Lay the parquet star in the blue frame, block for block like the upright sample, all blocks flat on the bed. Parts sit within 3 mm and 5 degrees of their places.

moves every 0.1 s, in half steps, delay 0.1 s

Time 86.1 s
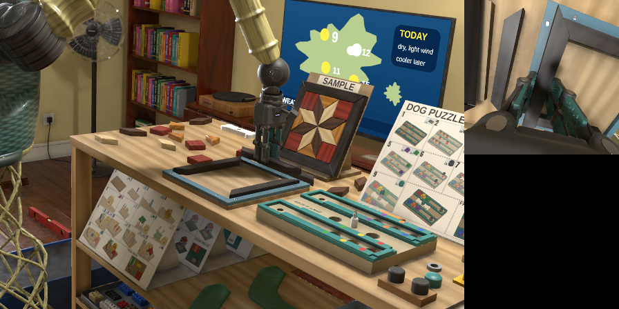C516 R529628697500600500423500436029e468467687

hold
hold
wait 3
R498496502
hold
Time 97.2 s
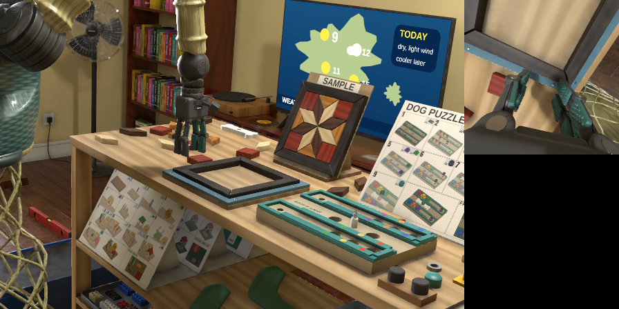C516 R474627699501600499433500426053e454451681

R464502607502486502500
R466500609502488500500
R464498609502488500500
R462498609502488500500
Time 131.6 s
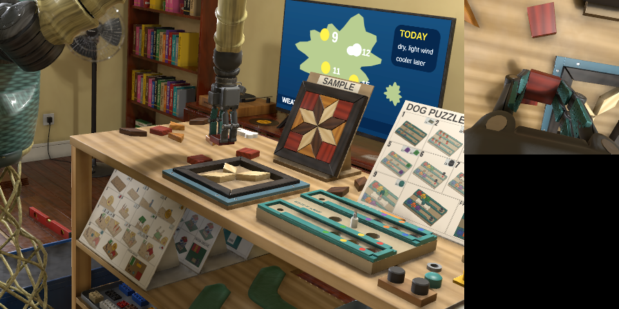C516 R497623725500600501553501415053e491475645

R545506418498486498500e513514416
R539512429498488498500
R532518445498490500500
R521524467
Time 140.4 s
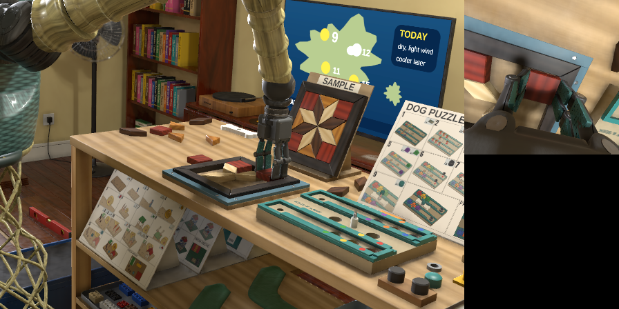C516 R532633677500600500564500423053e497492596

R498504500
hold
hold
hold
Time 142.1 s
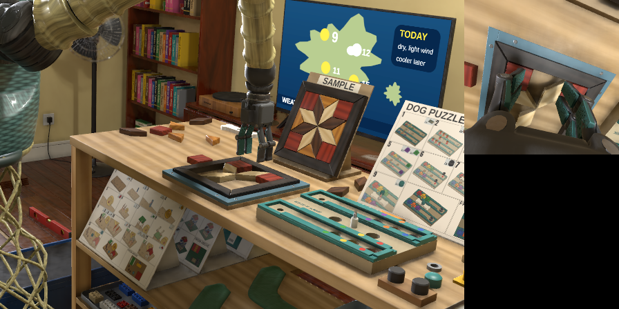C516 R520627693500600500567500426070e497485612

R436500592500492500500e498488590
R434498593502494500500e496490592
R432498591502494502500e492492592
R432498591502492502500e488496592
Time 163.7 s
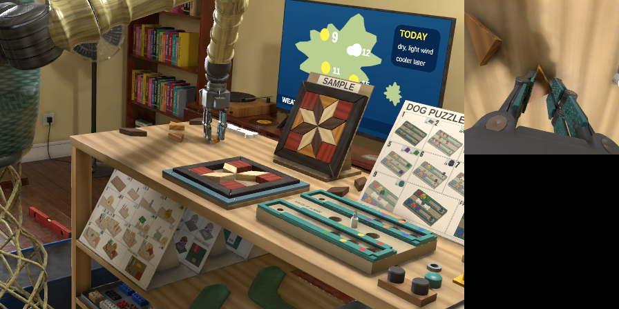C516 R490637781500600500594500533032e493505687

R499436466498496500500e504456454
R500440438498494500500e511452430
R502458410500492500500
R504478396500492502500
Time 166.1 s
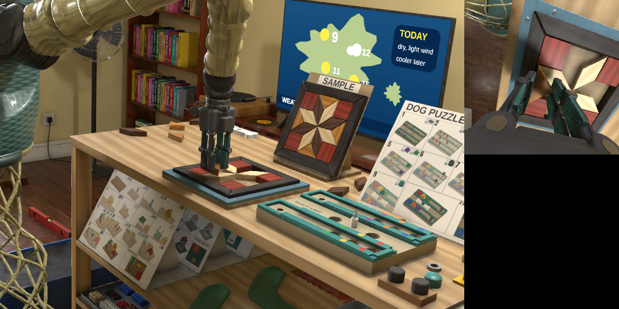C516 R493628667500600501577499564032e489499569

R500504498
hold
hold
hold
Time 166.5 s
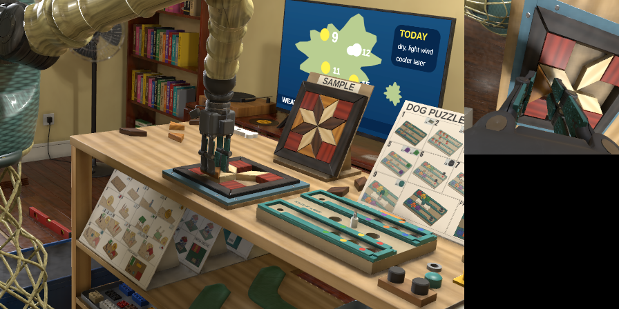C516 R493629667500600500577500564032e490500569

hold
R500500502
hold
hold
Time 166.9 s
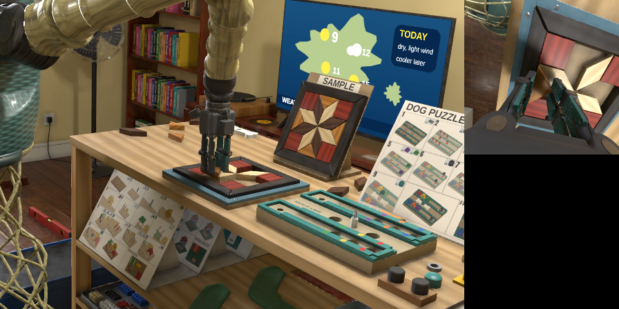C516 R493629667500600500577500564032e490500569

R498504502500498500500
R498510500
R498514500
R498514500
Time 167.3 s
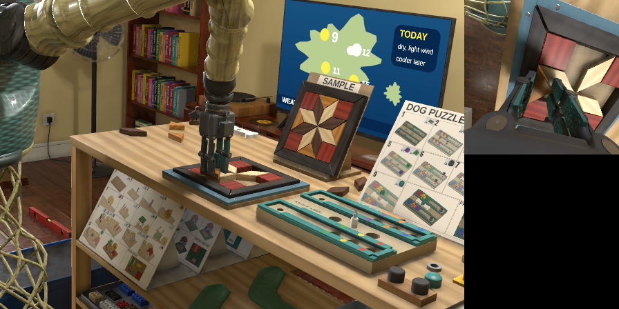C516 R493631667500600500577500564032e491501570

R498514500
R498512500
hold
hold
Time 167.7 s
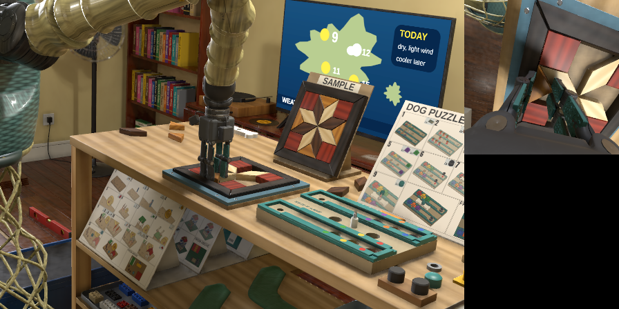C516 R493634667500600500577500564032e492502571

hold
hold
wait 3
R498500500500500500511
hold
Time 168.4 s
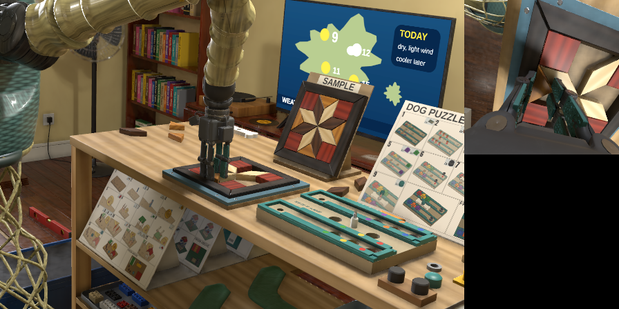C516 R493634667500600500577500564032e492502571

hold
hold
R498492502e498502496
R498480504e494494496
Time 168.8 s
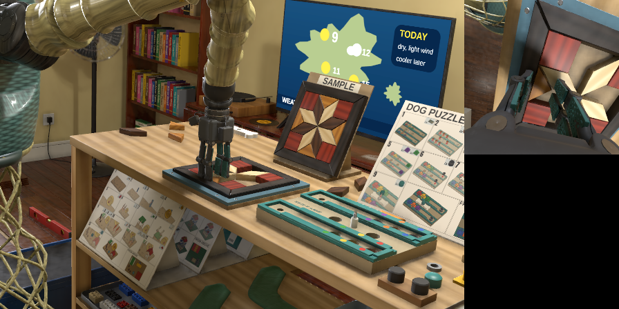C516 R493634667500600500577500564043e492502571

R493472522500500500505e501488514
R486470551e514480545
R481476577498498500500e527474579
R476486593500496500500e532472605
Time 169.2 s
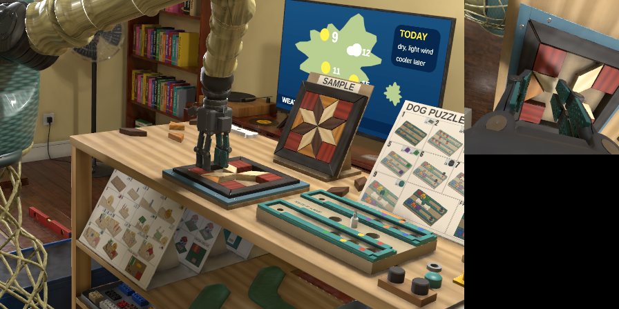C516 R491628674500600500577500564048e493500575

R474494599e529468617
R472498601502498500500e525474623
R472500603e519478625
R472500607502498500500e515484623
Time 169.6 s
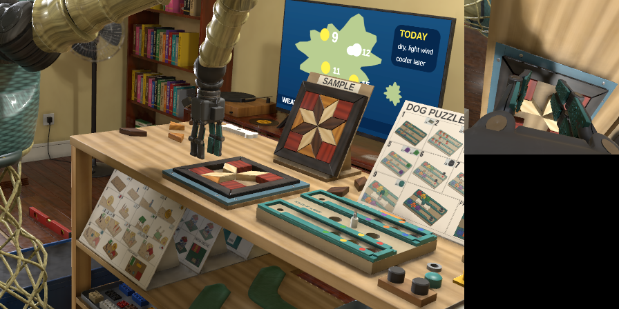C516 R485627695501600499575500566048e499493600

R472498607502496500500e509490618
R472498605e503492614
R472498607502498500500e498494612
R472500607502496502500e494498610
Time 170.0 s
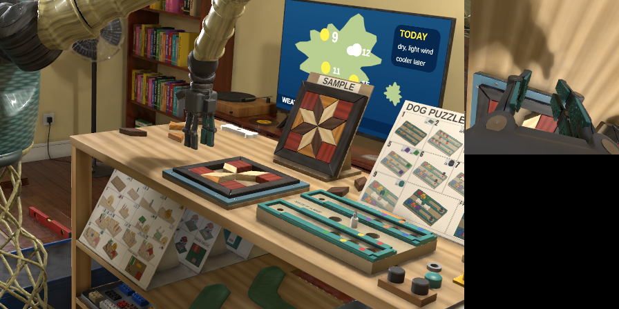C516 R479627718501600499574500567048e501490627

R472500607e492502604
R474498605502498500500e488506600
R474500605502498500500e486510596
R472500605502496500500e482512593
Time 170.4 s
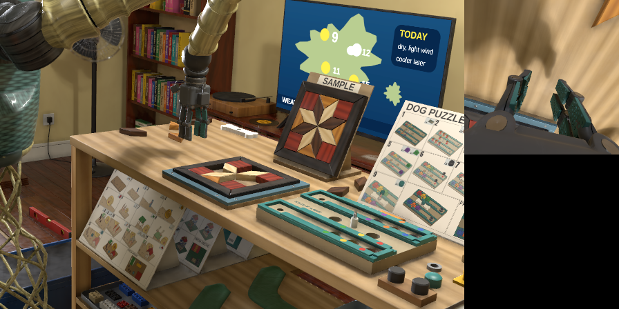C516 R473627741500600499572501569048e499490651

R472498607e480514591
R474498605502498500500e476516589
R474500605502498500500e477520587
R474500605502496498500e475524585
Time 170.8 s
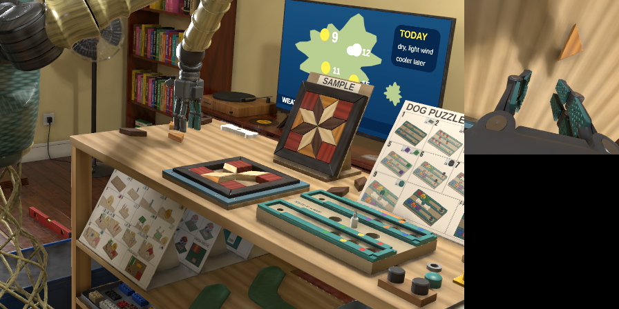C516 R468627764500600499571501570048e494493671

R472500607e471524583
R472500607502498500500e469526581
R474498605502498500500e467528579
R474498605502496500500e465530577
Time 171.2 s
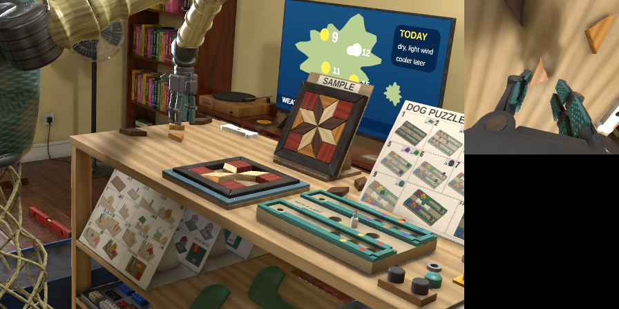C516 R462627784500600499570500572048e488498690

R474502603e463534577
R474502599e461534573
R476504589500498498500e461534565
R479508577
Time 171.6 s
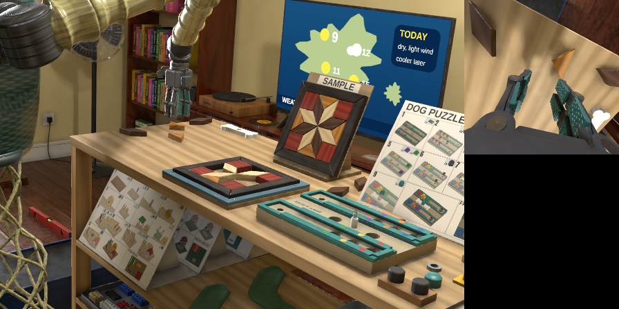C516 R456627806500600499568501573048e480506706

R486514561502498500500
R490518538
R497518516
R500510502
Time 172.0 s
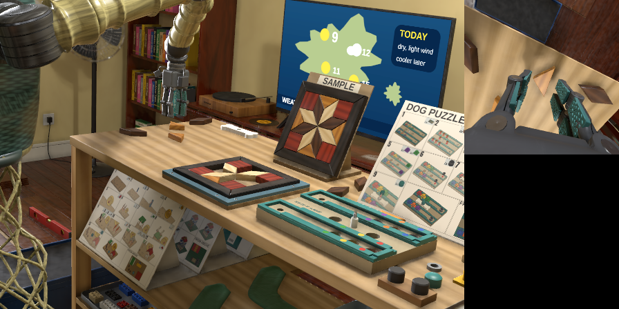C516 R453630820499600499567501574048e474513717

R500502500
hold
hold
R500508500
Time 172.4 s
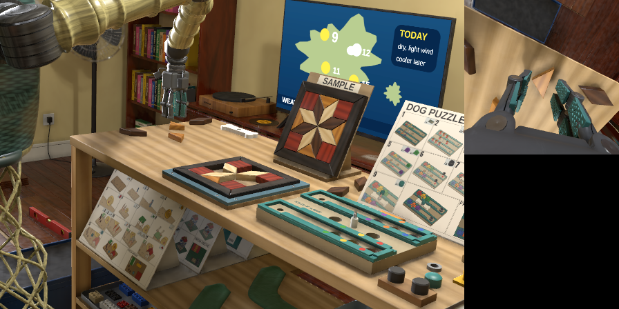C516 R453631820500600500567500574048e473514717

R500516500
R498526500500502498500
R500530500
R500526500e502520506
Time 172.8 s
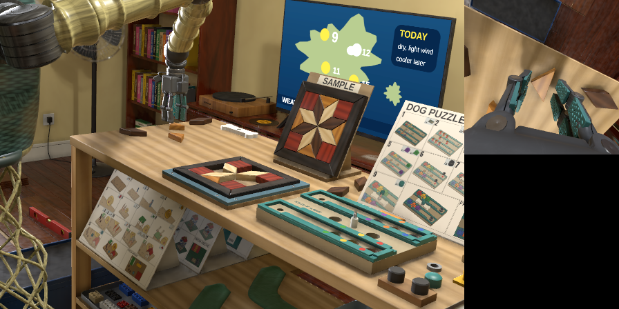C516 R453636820500600500568500573048e473515718

R500518500
R500510500
R500504500
hold
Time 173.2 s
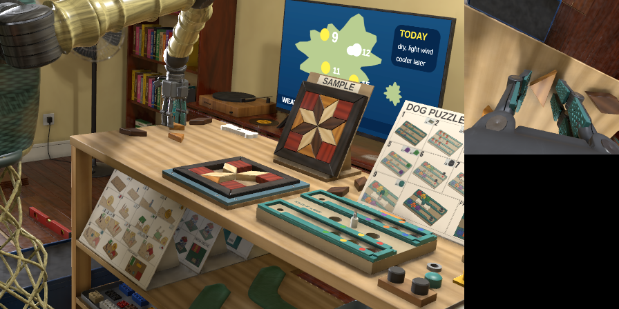C516 R453639820500600500568500573048e473518719

R498500498500500500460
R500500498500500500460
R500500500500500500460
R500498502500500500490
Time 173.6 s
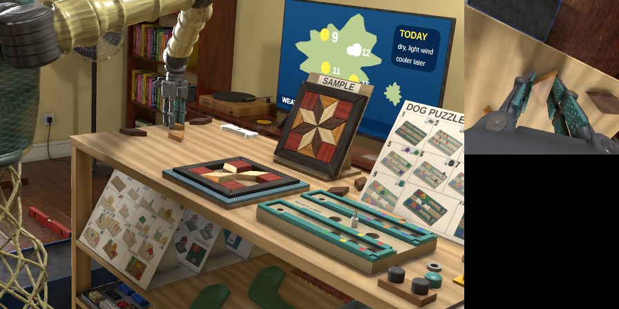C516 R453639820501600500568500573033e473518719

R498492500500500500490
R500478500500500500490
R502458490500498500500
R507436474500492500500
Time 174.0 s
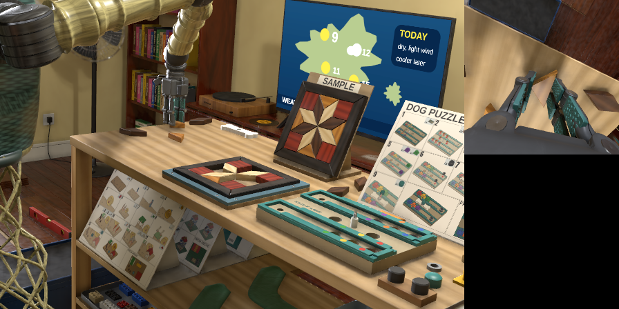C516 R453636820500600500568500573032e473517719

R516434449500484500500e534450441
R527450421500474502500e551458422
R534472401498468502500e556466412
R536486395498466502500e556476410
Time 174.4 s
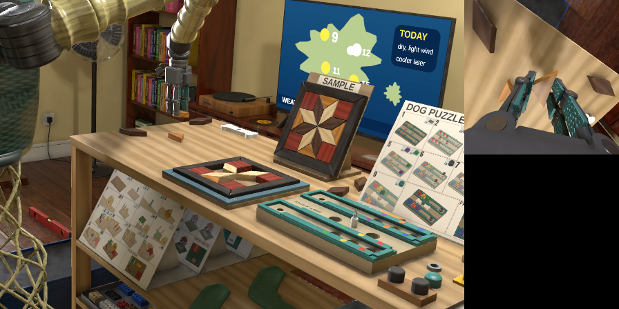C516 R457624807501600501557499582032e479507707

R534498393498464500500e554482408
R534500393498464500500e548484410
R536502391498464500500e546488406
R538500393498464502500e544492402
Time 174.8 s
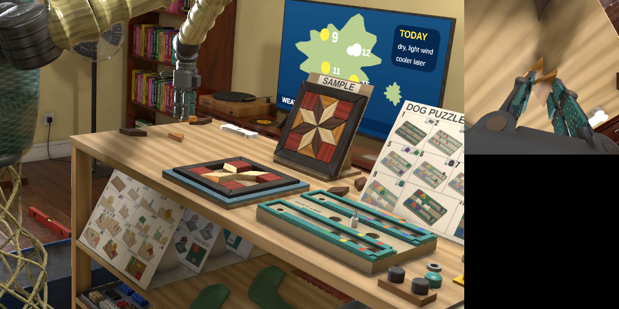C516 R465623784501600501533499594032e491502688

R536500393498466502500e540496402
R534500393498466500500e536498399
R534500393498464500500e532500395
R536500393498464500500e528502393
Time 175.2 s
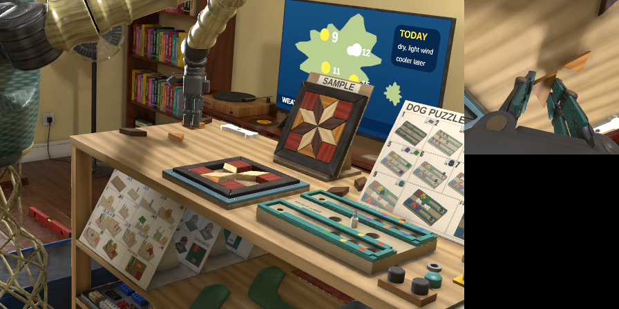C516 R472623763500600501511499599032e500500666

R536500393498466500500e524504391
R536500393498466500500e521508387
R534500393498464500500e515512384
R534500393498464500500e511516382
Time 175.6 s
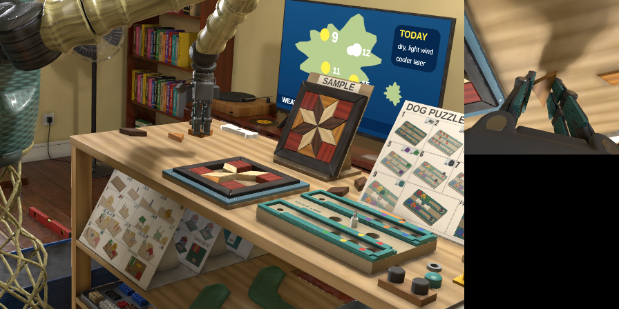C516 R481623738500600501481499598032e505501641

R536500393498464500500e505518378
R536502391498464500500e499524376
R534502395498466500500e495530376
R534502403498468500500e491534384
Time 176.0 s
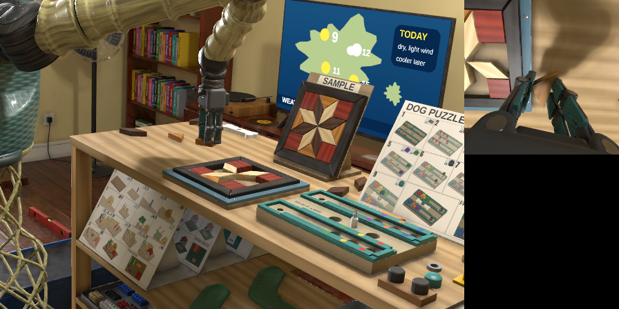C516 R489623714500600501455499589032e506505614

R529508413498472500500e486534397
R525514425498476500500e485534413
R518518445498482500500e490532442
R511524470498490498500e497520476
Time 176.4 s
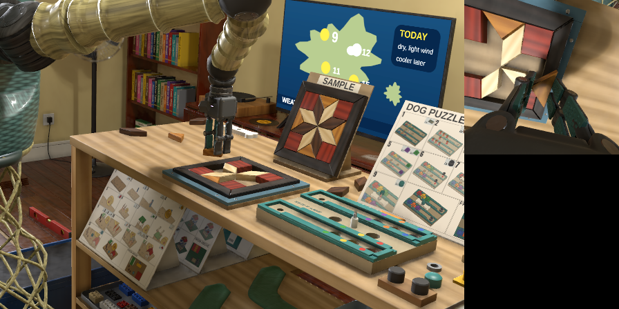C516 R495625697500600501438499579032e504513590

R504522488498496498500
hold
hold
hold
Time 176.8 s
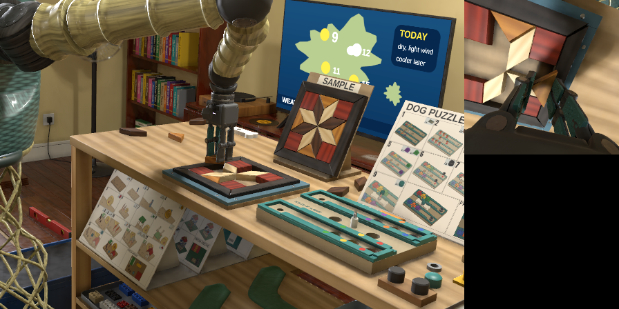C516 R496629694500600500436500577032e504516587

hold
R498506500
R498512498
R498514498
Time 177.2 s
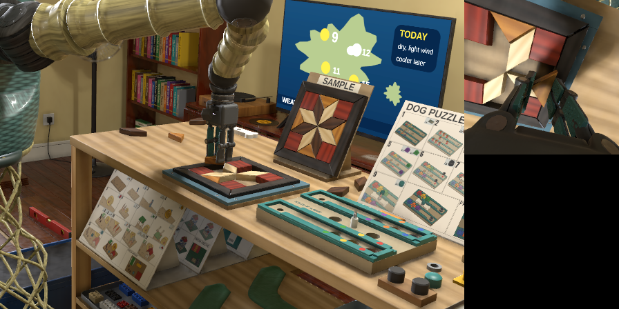C516 R496630694500600500436500577032e504516587

R498514500
R498514502
R500514502
R500508500
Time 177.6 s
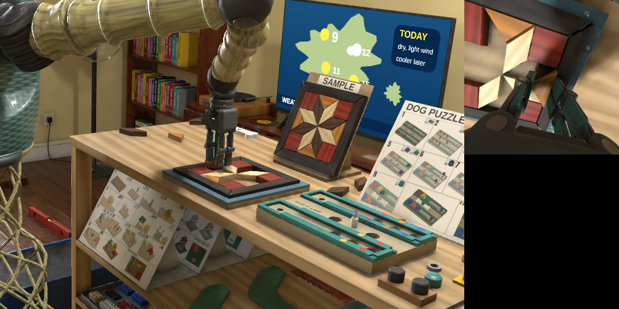C516 R496633694500600500436500577032e504517589

hold
hold
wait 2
R498498500500500500511
hold
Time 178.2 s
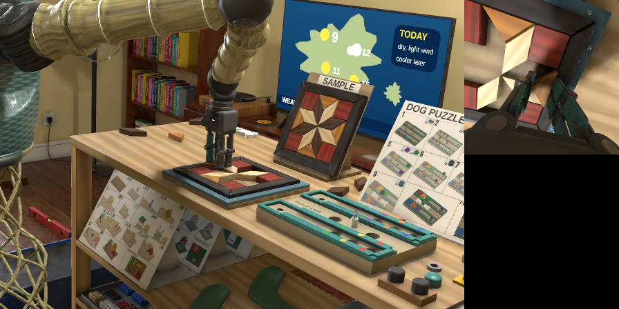C516 R496634694500600500436500577032e504517589

hold
R500500502
hold
hold
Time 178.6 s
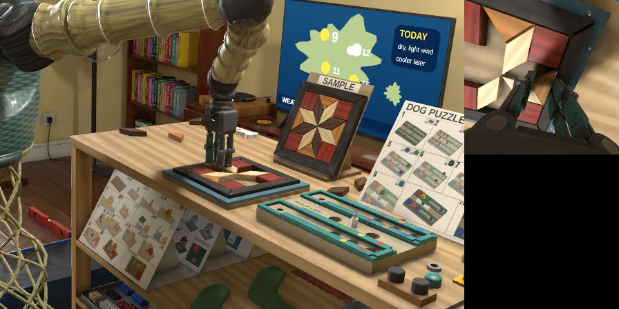C516 R496634694500600500436500577042e504517589

R498492502
R496478504500502500500
R491470520500510500505
R482470543500522500500e506474542
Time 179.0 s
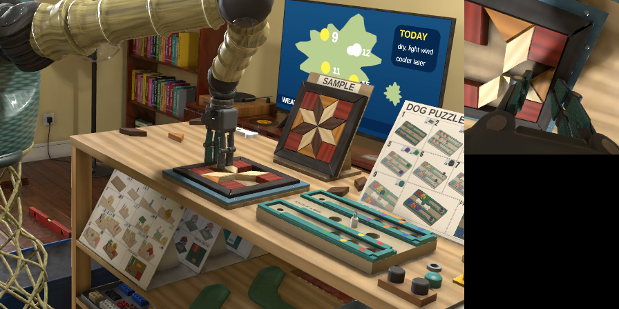C516 R495632694500600500437500577044e504516589

R473478565500530500500e513472573
R471488575500536500500e512468591
R469494577500538500500e510470596
R469498577500538500500e508478596
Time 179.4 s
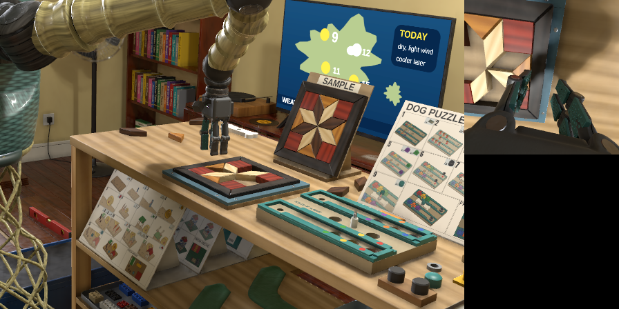C516 R491627706500600500454500589049e506510603

R469498579502540500500e504480598
R469500579502540500500e502484592
R467500579502538500500e498486592
R469498579502538500500e494488590
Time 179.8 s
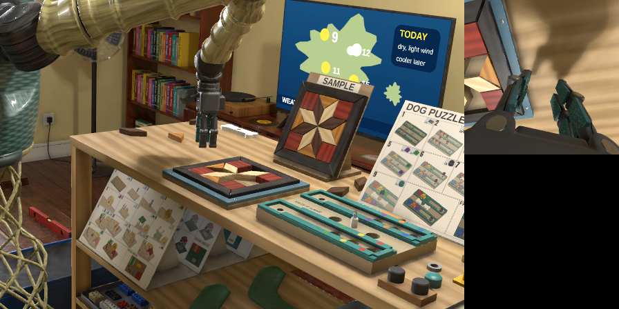C516 R484627723500600500482500598049e507505624

R469498579500538500500e492490590
R469498579500540500500e491494588
R469500579502540500500e487492586
R469500577502538500500e483492583
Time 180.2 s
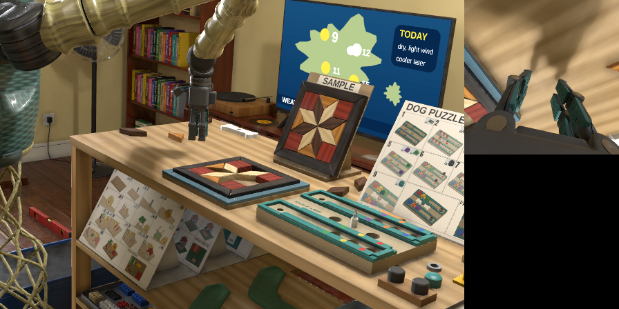C516 R477627740500600499511501599049e505503644

R469498577502538500500e481494581
R469500577502538500500e479496579
R469500579502538500500e475498581
R471498579502538500500e473500577
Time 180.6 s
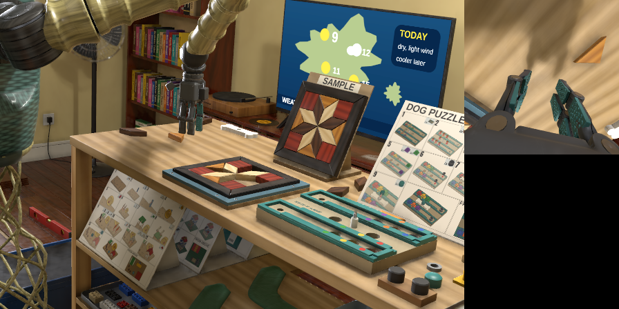C516 R471627757500600500540500592049e501501663

R471498577502538500500e473500573
R471500573500536500500e471502571
R473504567500534498500e471504567
R476508561502530498500
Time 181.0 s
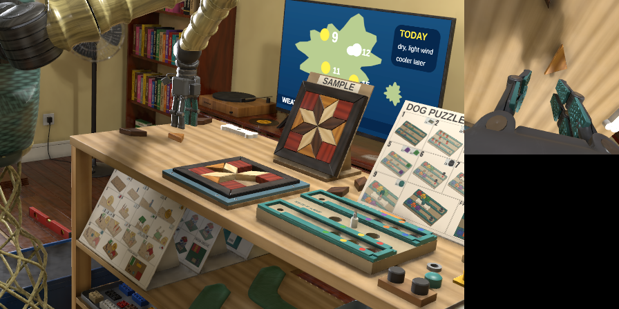C516 R465627771500600500561500579049e495501679

R482514545502522500500
R489520526502514500500
R496518512
hold
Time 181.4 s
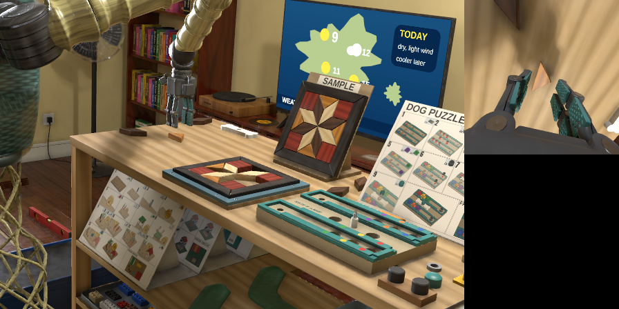C516 R460629783500600499576500565049e490503690

R498500500500500500500
hold
hold
R500508500
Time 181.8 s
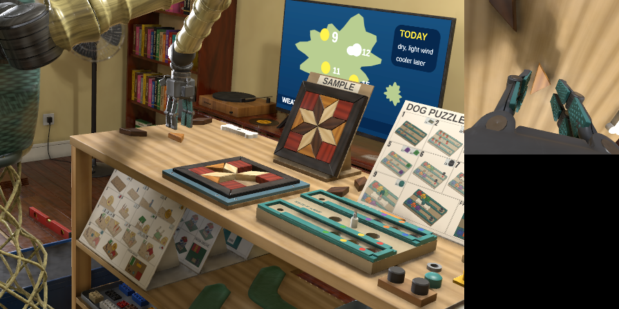C516 R460631784500600500577500564049e490503691

R500518500
R498528502
R498530502e504522508
R500526502
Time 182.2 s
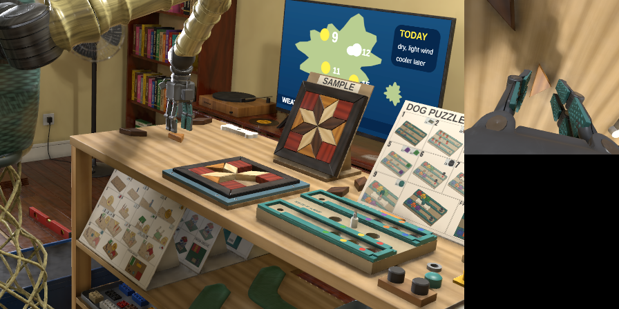C516 R460635784500600500577500564049e490505692

R500518500
R498510500
hold
hold
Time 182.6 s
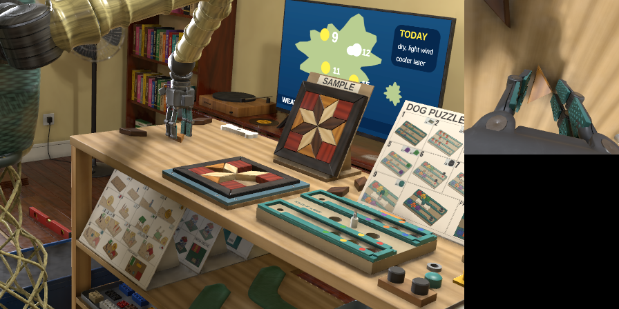C516 R460639784500600500577500564049e490508693

R500500498500500500460
R500500498500500500460
R500500500500500500460
R500500500500500500467
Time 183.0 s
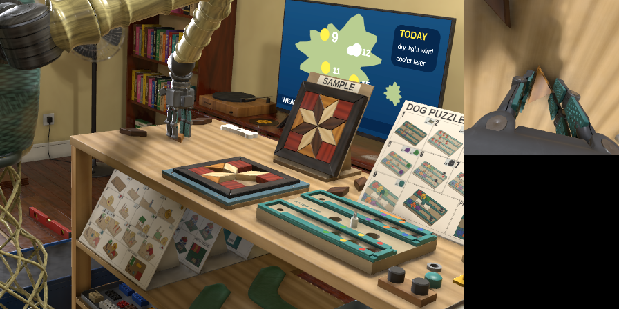C516 R460639784500600500577500564033e490508693

R498498500
R498486500
R500468498
R509446484500494500500
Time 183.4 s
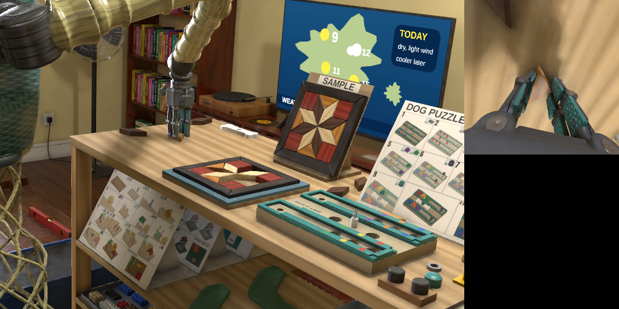C516 R460639784500600500577500564032e490508693

R517432465500486500500e518464441
R531438437500476500500e531470415
R544462412498468500500e538482401
R550482402498464502500
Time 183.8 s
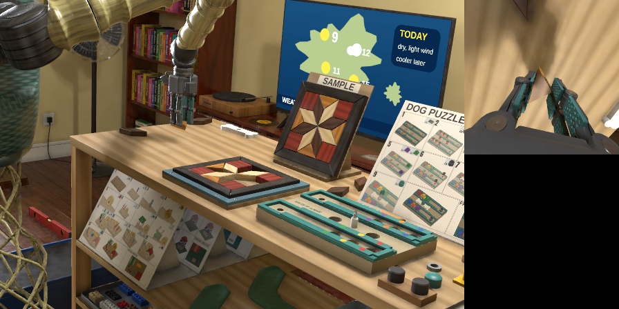C516 R464626776501600501570499571032e494500681

R550494400498462502500
R550500398498462500500e532504393
R550500400498462500500e530510391
R550500400498462500500e524510391
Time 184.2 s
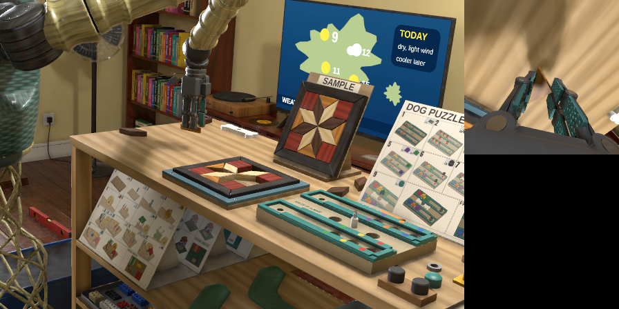C516 R473623758500600501551500586032e502499658

R550500398498462500500e521512385
R548500398498462500500e515518382
R550500398498462500500e509520382
R550500400498462500500e505522380
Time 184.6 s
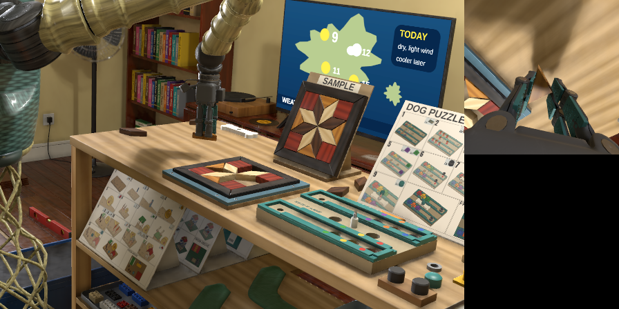C516 R486623733500600500520500598032e506502632

R550500400498462500500e499526380
R550502398498462500500e493530378
R550500400498464500500e487536377
R550500400498462498500e481542377
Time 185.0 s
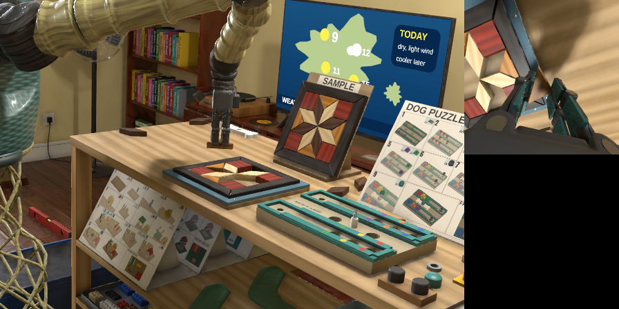C516 R497623711499600501492499600032e506509605

R550500400498462498500e475548377
R550500398498462500500e469558379
R550500400498462500500e463566378
R548502404498464500500e460578392
